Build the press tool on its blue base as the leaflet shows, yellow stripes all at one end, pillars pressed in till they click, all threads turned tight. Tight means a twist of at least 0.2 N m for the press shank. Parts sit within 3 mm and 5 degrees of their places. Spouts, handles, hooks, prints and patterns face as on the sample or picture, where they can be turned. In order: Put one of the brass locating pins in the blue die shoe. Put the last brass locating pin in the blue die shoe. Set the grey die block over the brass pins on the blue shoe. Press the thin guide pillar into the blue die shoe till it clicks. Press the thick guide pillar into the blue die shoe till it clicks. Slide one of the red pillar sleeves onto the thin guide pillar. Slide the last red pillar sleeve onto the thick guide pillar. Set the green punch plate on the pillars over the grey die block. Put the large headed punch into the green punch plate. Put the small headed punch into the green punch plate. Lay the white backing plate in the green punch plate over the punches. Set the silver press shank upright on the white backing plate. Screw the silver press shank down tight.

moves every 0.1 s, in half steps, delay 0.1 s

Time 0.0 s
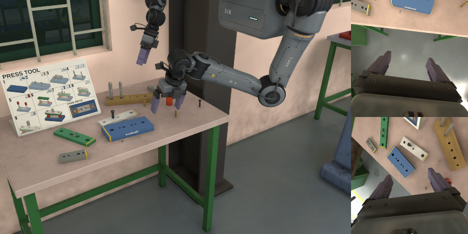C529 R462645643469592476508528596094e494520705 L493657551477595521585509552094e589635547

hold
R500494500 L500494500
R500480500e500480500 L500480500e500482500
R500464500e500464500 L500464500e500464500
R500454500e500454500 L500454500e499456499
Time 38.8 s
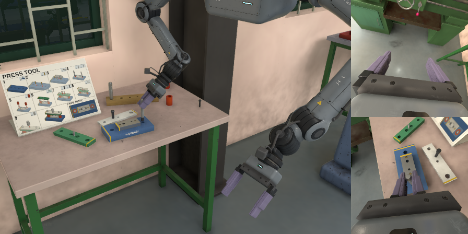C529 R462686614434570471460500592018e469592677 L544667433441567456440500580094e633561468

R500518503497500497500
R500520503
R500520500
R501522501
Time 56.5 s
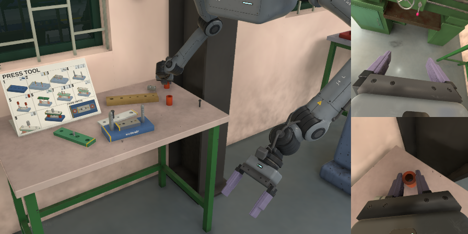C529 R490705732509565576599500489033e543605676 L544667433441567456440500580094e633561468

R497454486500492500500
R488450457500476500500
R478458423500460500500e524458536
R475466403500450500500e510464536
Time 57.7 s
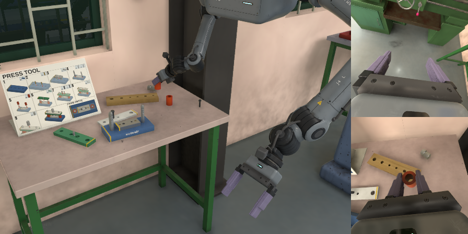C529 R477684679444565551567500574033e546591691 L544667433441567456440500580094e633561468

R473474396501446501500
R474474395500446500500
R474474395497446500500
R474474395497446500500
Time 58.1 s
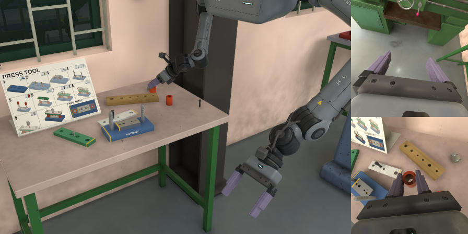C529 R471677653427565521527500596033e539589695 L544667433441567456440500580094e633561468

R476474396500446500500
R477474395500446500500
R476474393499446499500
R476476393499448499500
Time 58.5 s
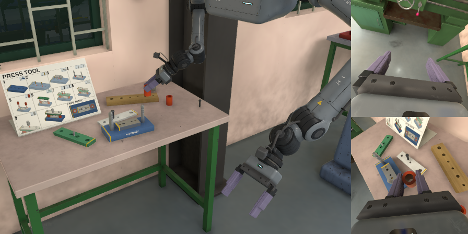C529 R466672632424565494491499600033e530588698 L544667433441567456440500580094e633561468

R479484402500450500500
R486508433499466501500
R493530469499482499500
R500526489
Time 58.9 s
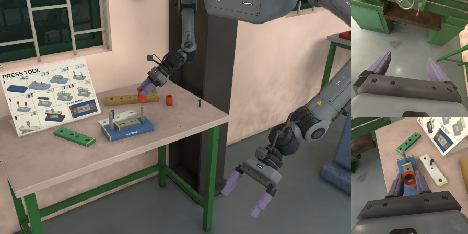C529 R463673614430565470460500592033e515588699 L544667433441567456440500580094e633561468

R499508499500498500500
hold
hold
R500512503
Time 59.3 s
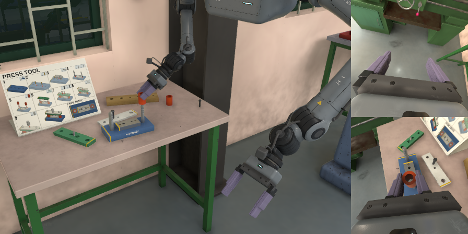C529 R462674614430565469459500591033e515589699 L544667433441567456440500580094e633561468

R500522503
R500528500
R500534500
R500554500
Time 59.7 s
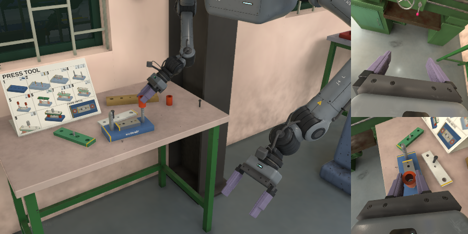C529 R462679614430565469460500591033e515590697 L544667433441567456440500580094e633561468

R501570501
R501572499
R500564500
R500548500500500500500
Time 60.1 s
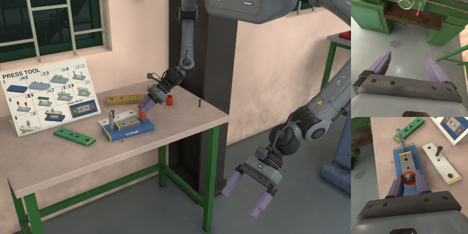C529 R462695614430565469460500592033e517599690 L544667433441567456440500580094e633561468

R501528501
R501514501
hold
hold
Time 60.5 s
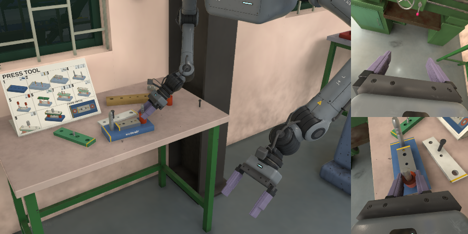C529 R463699614430565469460500591033e518601688 L544667433441567456440500580094e633561468

R500500500
hold
hold
hold
R500500500500500500511
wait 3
R500498500
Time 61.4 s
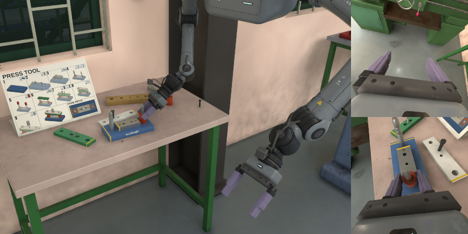C529 R463699614430565469460500591044e518601688 L544667433441567456440500580094e633561468

R500482500
R499460501500502500514
R502436510500506500500
R509416519500512500500
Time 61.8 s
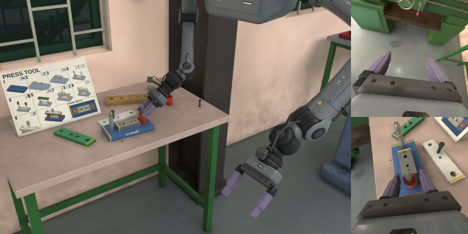C529 R462692615430565470461500592058e517597692 L544667433440567456440500580094e633561468

R520424543500530500500
R531448569501548499500
R542478585500560497500
R544504592500564497500
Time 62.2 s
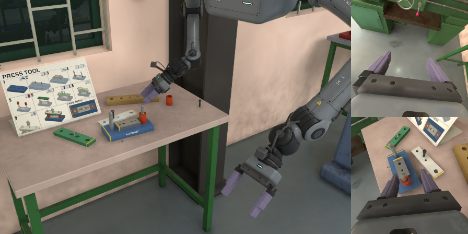C529 R468678626425566490487500599058e531593694 L544667433441567456440500580094e633561468

R544518594501566499500
R547524594501566499500
R548524593500566497500e576512450
R548524593500566497500e584508441
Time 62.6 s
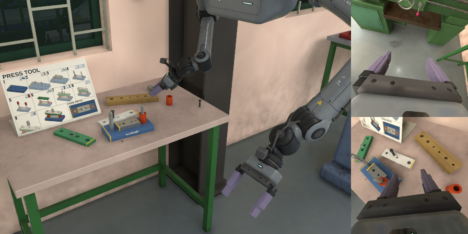C529 R478682647431567526535500594058e548595685 L544667433441567456440500580094e633561468

R549526594500566497500e586508430
R549526591499566499500e573508426
R548528590499564499500e554512430
R545532584497560497500e529516445
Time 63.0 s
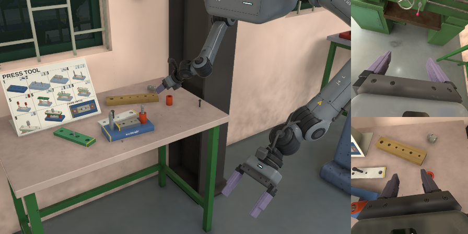C529 R488688667453569555576500565058e563597670 L544667433441567456440500580094e633560468

R532536557499542499500
R514540526500520500500
R505530507
hold
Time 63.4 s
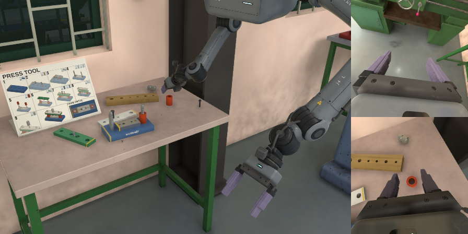C529 R494696678469570565590500543058e563601665 L544667433441567456440500580094e633561468

hold
hold
R499516499
R499534499500500497500
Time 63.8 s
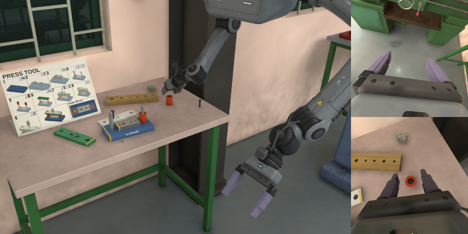C529 R494697678469570565590500543058e563601665 L544667433441567456440500580094e633561468

R499538499
R499534499
R500522500
R500512500
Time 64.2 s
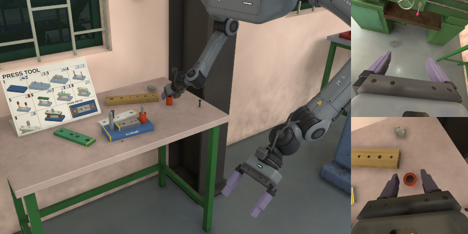C529 R494705678470570565590499543058e560605662 L544667433441567456440500580094e633561468

hold
hold
R500500500500500500463
hold
hold
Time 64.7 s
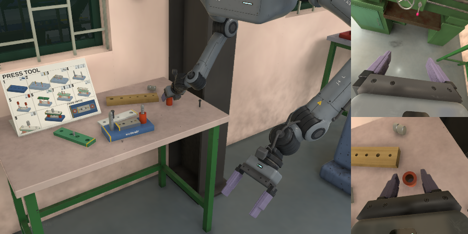C529 R494706678470570565590499543058e559605662 L544667433441567456440500580094e633561468

hold
hold
hold
hold
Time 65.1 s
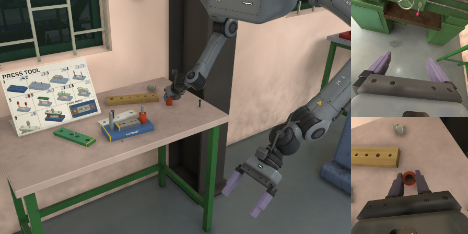C529 R494706678470570565590499543033e559605662 L544667433441567456440500580094e633561468

hold
R497478497500498500500
R491456489500494500500
R473450467500482500500
R451454441500470500500
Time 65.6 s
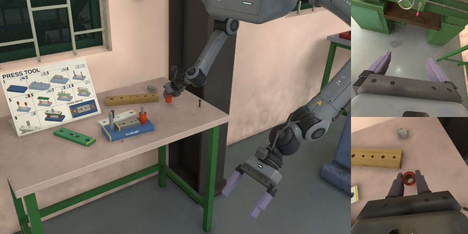C529 R491698674465570562587499549033e561602665 L544667433441567456440500580094e633561468

R437460426500464500500
R434468421500462503500
R434470421500462503500
R436470419500460500500
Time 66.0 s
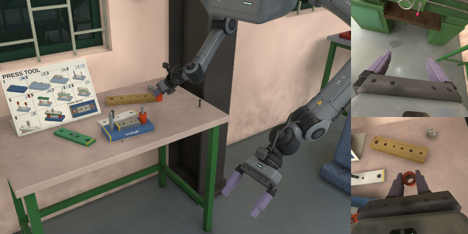C529 R477690657449570550570500572033e557604667 L544667433441567456440500580094e633561468

R434470421500460500500
R434472421500460500500
R436472419500460500500
R436470419499460501500
